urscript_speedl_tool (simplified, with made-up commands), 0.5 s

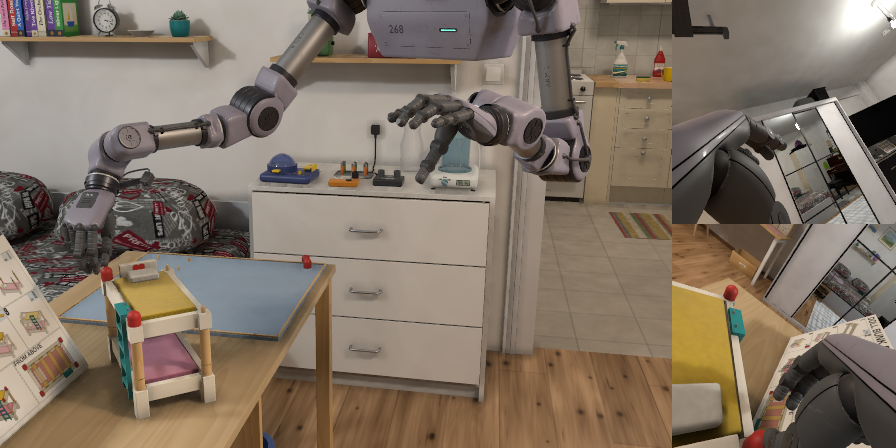R -451 467 1323, 0 100 -4, -21 -4 -98, 27, tips 15 27 123, 23 70 125, 5 70 125, -11 40 66, -27 38 59. L 110 201 1075, -71 54 -45, 34 83 45, 96, tips 15 12 123, 26 -105 124, 5 -106 125, -16 -106 122, -40 -102 103. Base. Camera 679, 0 28 96, 100 0 0

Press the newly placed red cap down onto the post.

right: speedl(in_tool([-0.006, 0.015, -0.025, 0.00, 0.00, 0.00]), a=5)
right: rq_move(163)
right: set_thumb([0.000, -0.006, 0.001])
right: set_index([0.000, 0.000, 0.000])
right: set_middle([0.000, 0.000, 0.000])
right: set_ring([0.000, 0.000, 0.000])
right: set_little([0.000, 0.000, 0.000])
left: speedl(in_tool([0.000, 0.000, 0.000, 0.00, 0.00, 0.00]), a=5)
left: rq_move(0)
left: set_thumb([0.000, 0.000, 0.000])
left: set_index([0.000, 0.000, 0.000])
left: set_middle([0.000, 0.000, 0.000])
left: set_ring([0.000, 0.000, 0.000])
left: set_little([0.000, 0.000, 0.000])
set_base([0.000, 0.000, 0.000])
